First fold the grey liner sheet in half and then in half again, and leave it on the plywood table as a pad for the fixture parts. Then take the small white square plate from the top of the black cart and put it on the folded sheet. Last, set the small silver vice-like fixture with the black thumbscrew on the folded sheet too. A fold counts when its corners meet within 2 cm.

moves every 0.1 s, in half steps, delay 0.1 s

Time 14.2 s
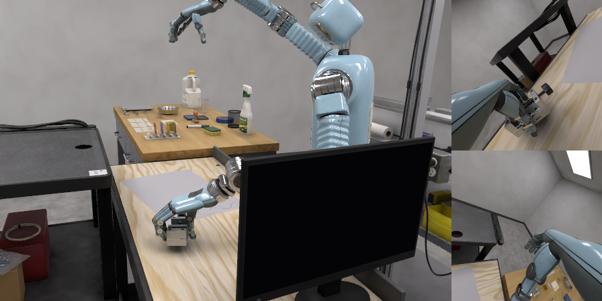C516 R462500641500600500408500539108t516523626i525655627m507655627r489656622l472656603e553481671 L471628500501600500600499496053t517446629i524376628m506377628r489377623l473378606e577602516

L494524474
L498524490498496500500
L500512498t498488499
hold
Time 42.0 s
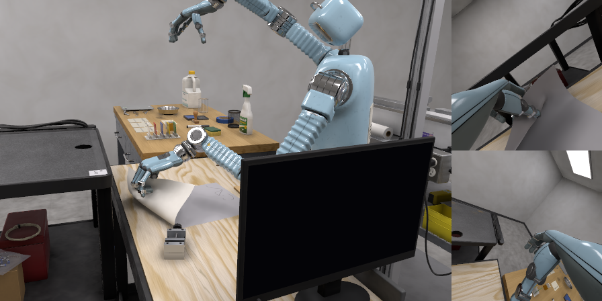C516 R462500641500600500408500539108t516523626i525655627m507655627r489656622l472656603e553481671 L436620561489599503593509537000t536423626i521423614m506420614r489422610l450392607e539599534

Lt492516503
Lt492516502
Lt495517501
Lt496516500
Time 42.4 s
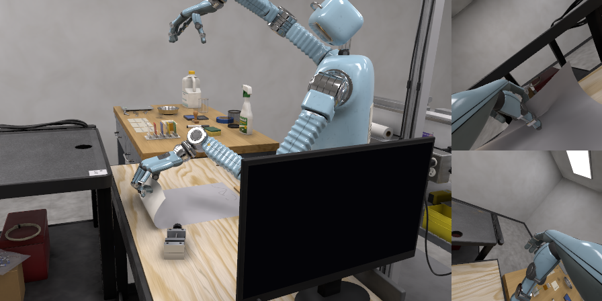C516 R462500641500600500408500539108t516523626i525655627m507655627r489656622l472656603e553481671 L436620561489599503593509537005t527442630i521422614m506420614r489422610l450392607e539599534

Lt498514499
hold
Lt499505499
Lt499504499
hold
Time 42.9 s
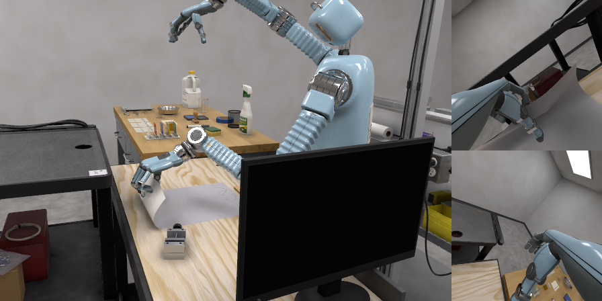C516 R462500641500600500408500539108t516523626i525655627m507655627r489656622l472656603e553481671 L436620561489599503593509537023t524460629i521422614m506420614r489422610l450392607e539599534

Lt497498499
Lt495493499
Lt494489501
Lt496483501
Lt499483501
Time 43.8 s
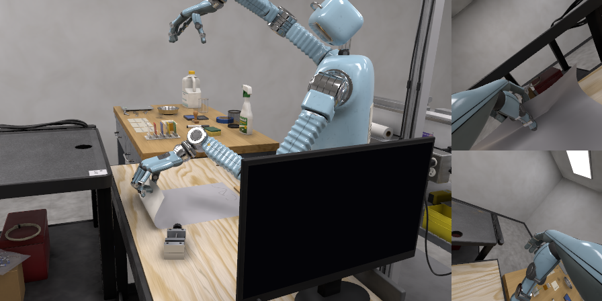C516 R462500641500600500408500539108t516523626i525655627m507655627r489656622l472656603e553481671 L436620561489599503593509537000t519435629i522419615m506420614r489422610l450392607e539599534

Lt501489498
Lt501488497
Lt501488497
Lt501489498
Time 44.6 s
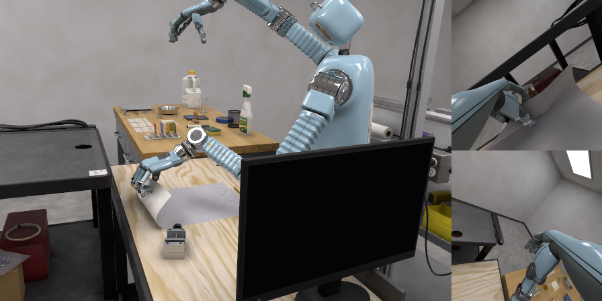C516 R462500641500600500408500539108t516523626i525655627m507655627r489656622l472656603e553481671 L436620561489599503593509537000t519429629i523417615m506420614r489422610l450392607e539599534

Lt501490497
Lt501489497
hold
Lt501491498
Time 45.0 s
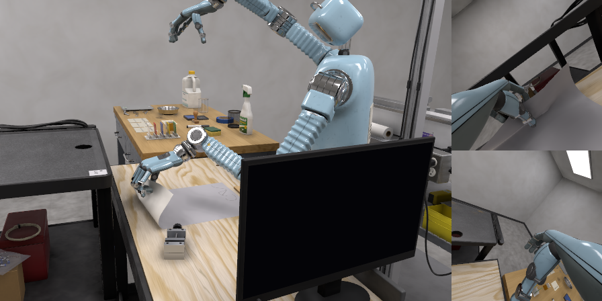C516 R462500641500600500408500539108t516523626i525655627m507655627r489656622l472656603e553481671 L436620561489599503593509537000t519430629i523417615m506420614r489422610l450392607e539599534

Lt501491498
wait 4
Le496494492
Le486480472
Le476464452
L500498500e470454446
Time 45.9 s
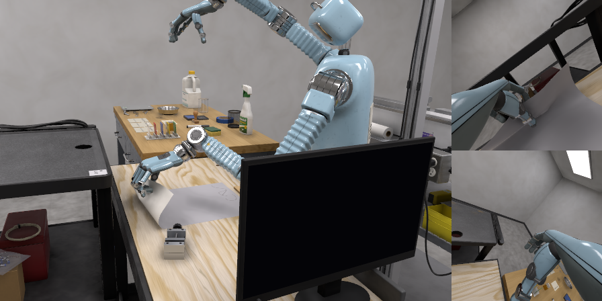C516 R462500641500600500408500539108t516523626i525655627m507655627r489656622l472656603e553481671 L436620561489599503593509537000t519430629i523417615m506420614r489422610l450392607e537597531

Le468448448
Le468444454
Le468442460
Le468442466
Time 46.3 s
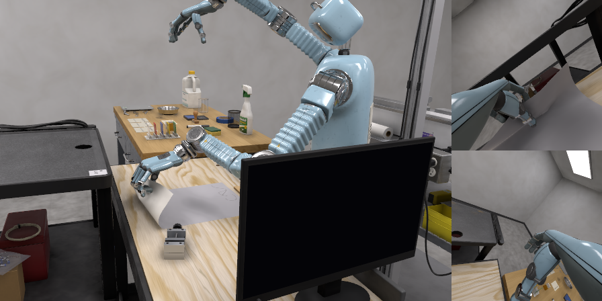C516 R462500641500600500408500539108t516523626i525655627m507655627r489656622l472656603e553481671 L436620561489599503593509537000t519430629i523417615m506420614r489422610l450392607e531586520

hold
Le492486492
L502500500
hold
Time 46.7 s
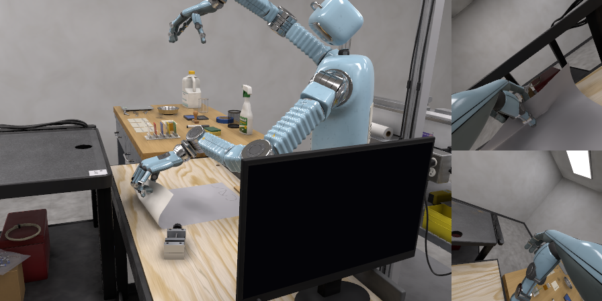C516 R462500641500600500408500540108t516523626i525655627m507655627r489656622l472656603e553481671 L436620561489599503593509537000t519430629i523417615m506420614r489422610l450392607e526578515

hold
L528498512502500496500
L556498524502500492500
L568498530502500492500
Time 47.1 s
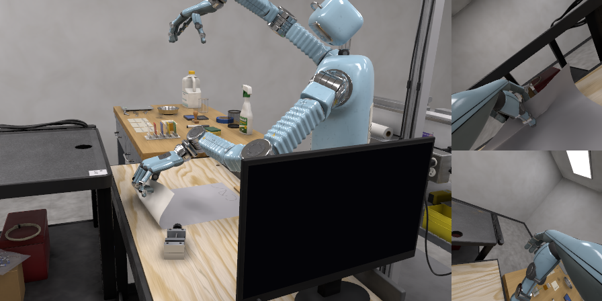C516 R462500641500600500408500539108t516523626i525655627m507655627r489656622l472656603e553481671 L438620562490599504593508537000t519430629i523417615m506420614r489422610l450392607e527578515

L572498532504500492500
L574500532504500490500
L574502532502500490500e510510502
L572504532502502490500
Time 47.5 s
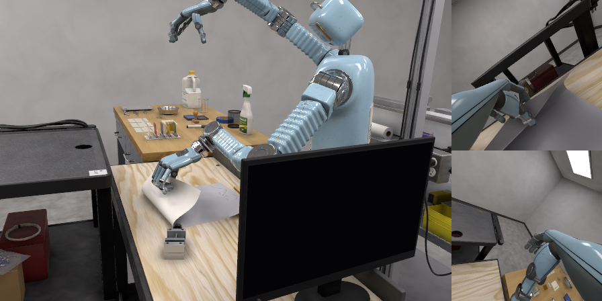C516 R462500641500600500408500539108t516523626i525655627m507655627r489656622l472656603e553481670 L454620569496600506593501537000t519430629i523417615m506420614r489422610l450392607e530582514

L572506532504504490500
L574508532504502490500
L574508532502502490500
L572512532502504490500
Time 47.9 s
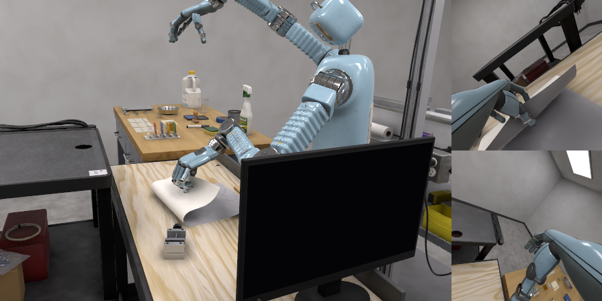C516 R462500641500600500408500539108t516523626i525655627m507655627r489656622l472656603e553481671 L470621576503600509593494535000t519430629i523417615m506420614r489422610l450392607e534585515

L570514532504504490500
L570514534504504488500e512520516
L570516532504504488500e512520518
L564518530504504486500e514522516
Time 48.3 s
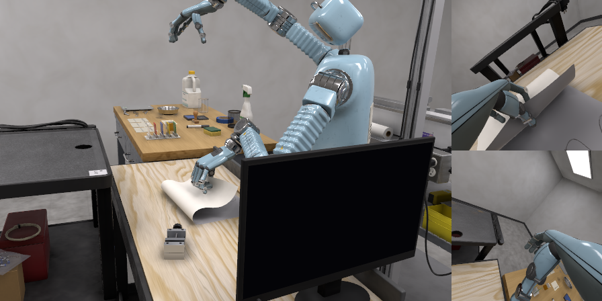C516 R462500641500600500408500539108t516523626i525655627m507655627r489656622l472656603e553481671 L486624583510599511594487532000t519430629i523417615m506420614r489422610l450392607e537590519

L558518528504506484500
L546514520504506486500
L532512514504504490500
L516508508
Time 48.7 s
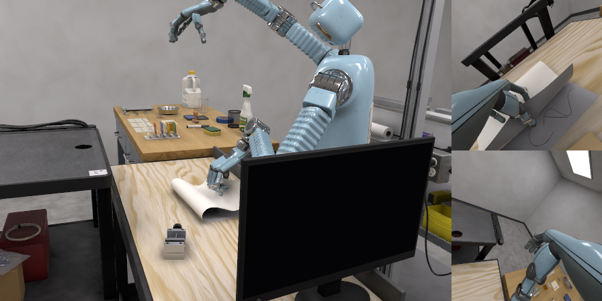C516 R462500641500600500408500540108t516523626i525655627m507655627r489656622l472656603e553481671 L499628589520597514593476528000t519430629i524417616m506420614r489422610l450392607e540594522

L506502504500500498500t501490498
hold
hold
Lt501489497
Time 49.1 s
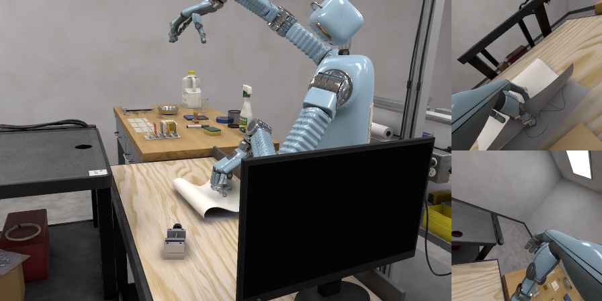C516 R462500641500600500408500539108t516523626i525655627m507655627r489656622l472656603e553481671 L501629590523596514593474528000t519429629i523417615m506420614r489422610l450392607e541595522

hold
hold
hold
hold
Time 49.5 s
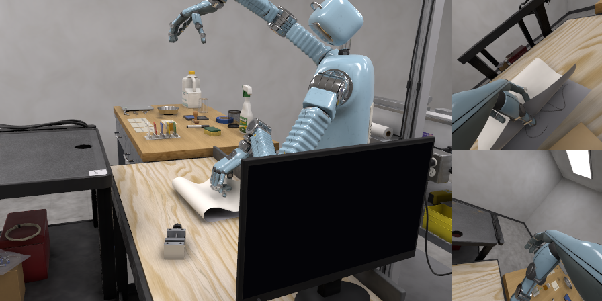C516 R462500641500600500408500539108t516523626i525655627m507655627r489656622l472656603e553481671 L501629590523596514593474528000t519428629i523417615m506420614r489422610l450392607e541595522

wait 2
L490500494
L482502488
L478502488500502500500
L478502488
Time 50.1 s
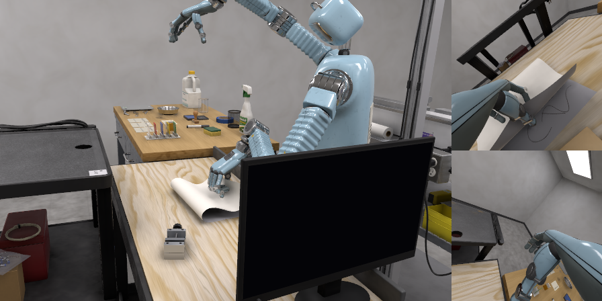C516 R462500641500600500408500539108t516523626i525655627m507655627r489656622l472656603e553481671 L499629588523596514593474527000t519428629i523417615m506420614r489422610l450392607e541594521

L478502488
L480502490500502500500
L488500494
hold
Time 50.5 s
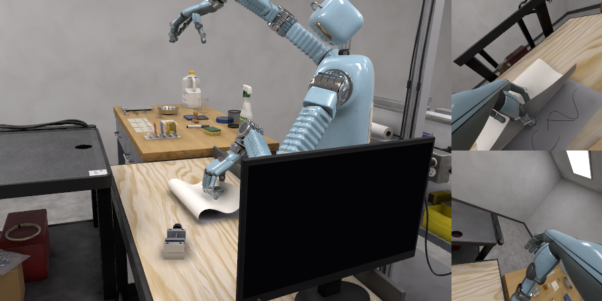C516 R462500641500600500408500539108t516523626i525655627m507655627r489656622l472656603e553481671 L494629586523596513593474526000t519428629i523417615m506420614r489422610l450392607e540592519

hold
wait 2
Lt502498499i502493504m500493505r500493505
Lt503514502
Lt504515502i502493504m500492505r500493505
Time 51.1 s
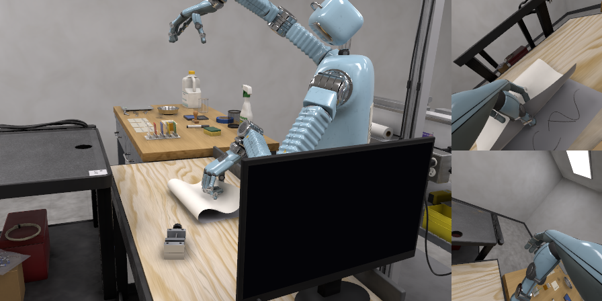C516 R462500641500600500408500539108t516523626i525655627m507655627r489656622l472656603e553481671 L494629586523596513593474526000t519428628i524416615m505419615r489421611l450392607e540592518

Lt504514502i501494503m501492505r500492504
Lt502513501i500495503m501492504r500492504
Lt500513500i500496503m501492504r500492504
Lt499513500i499497503m500493504r500491503
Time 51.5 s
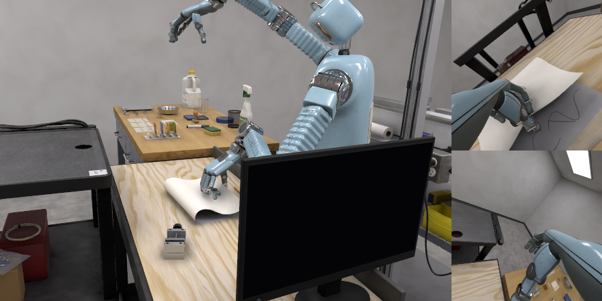C516 R462500641500600500408500539108t516523626i525655627m507655627r489656622l472656603e553481671 L494629586523596513593474526019t524443631i526407621m506408622r489411617l450392607e540592518

Lt499513499i499497503m500495503r500492503
Lt499513499m500496503r500493503
Lt499513499i500497502
Lt498513498i500497502
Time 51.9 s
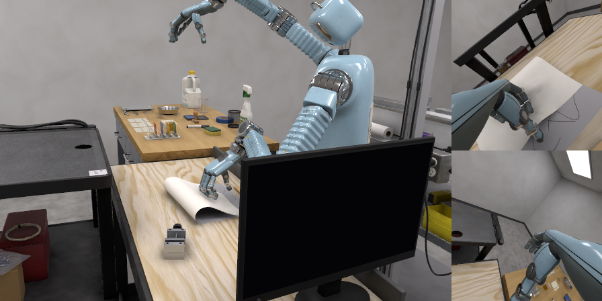C516 R462500641500600500408500539108t516523626i525655627m507655627r489656622l472656603e553481671 L494629586523596514593474526041t523460630i525403624m506401626r489401621l450392607e540592518

Lt499510498i500498502
L498494498t499510498i500498502
L484472494t499508498i500499501
L470450488500502500500t499505499e472474492
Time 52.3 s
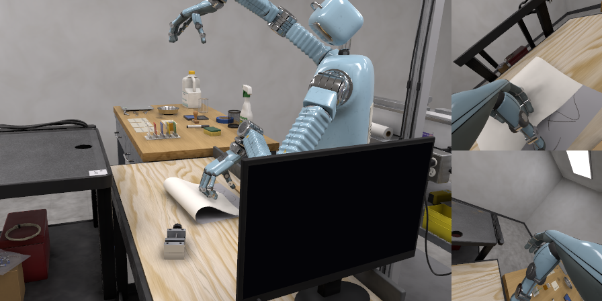C516 R462500641500600500408500539108t516523626i525655627m507655627r489656622l472656603e553481671 L494629586523596514593474526057t521474628i525400627m506400627r489399623l450392607e540592518

L466452486500510502500t500503499
L472466486502520504500t500503499
L480480488502528506500
L484488490500534508500t499504499
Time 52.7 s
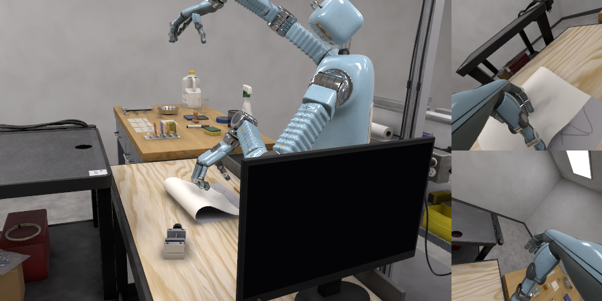C516 R462500641500600500408500539108t516523626i525655627m507655627r489656622l472656603e553481671 L487620583523597512595475518061t521477627i525400627m507400627r489399623l450392607e536586514

L486492492500534508500t499504499
L486492492502534508500t500503499
L488494492502534508500t500503499
L486494490502534508500
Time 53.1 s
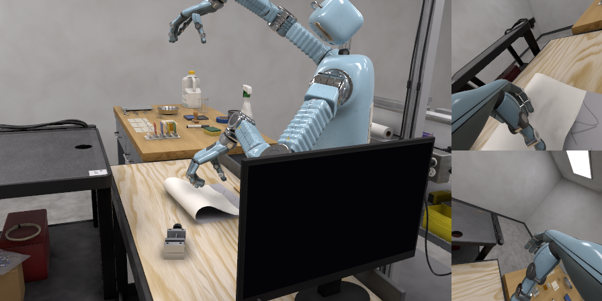C516 R462500641500600500408500539108t516523626i525655627m507655627r489656622l472656603e553481671 L483618581520598507598481493059t521475628i525400627m507400627r489399623l450392607e538578504

L486494490502534508500t500503499
L486492490502534508500t500504499
L486492490502534508500e508446466
L486494490502534508500t499503499
